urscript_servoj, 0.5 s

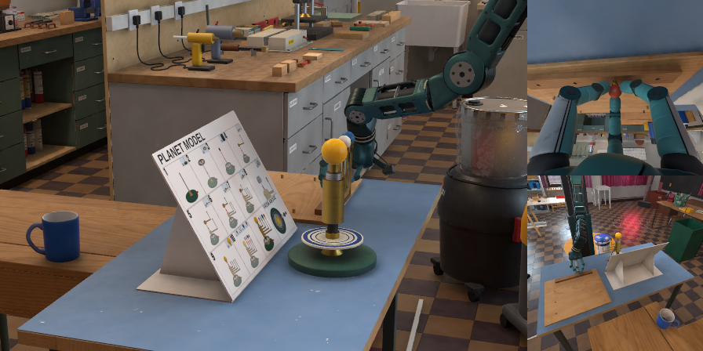R joints 17 20 56 -35 -68 -48, 530 -190 50, 49 -8 -87, 56 79 25, 18, tips 0 -18 152, 15 9 152, -15 9 152. Torso joints 840. Base. Camera 174 1817 647, 24 -93 -27, -97 -25 0
servoj([0.3006, 0.3452, 0.9780, -0.6189, -1.1783, -0.8384])
rq_move(223)
set_thumb([0.000, -0.018, 0.152])
set_index([0.015, 0.009, 0.152])
set_middle([-0.015, 0.009, 0.152])
set_torso([0.840])
set_base([0.000, 0.000, 0.0000])

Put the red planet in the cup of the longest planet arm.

servoj([0.3011, 0.3109, 1.1398, -0.5929, -1.2830, -0.9165])
rq_move(250)
set_thumb([0.000, -0.015, 0.151])
set_index([0.011, 0.006, 0.150])
set_middle([-0.010, 0.006, 0.150])
set_base([0.000, 0.000, -0.0002])
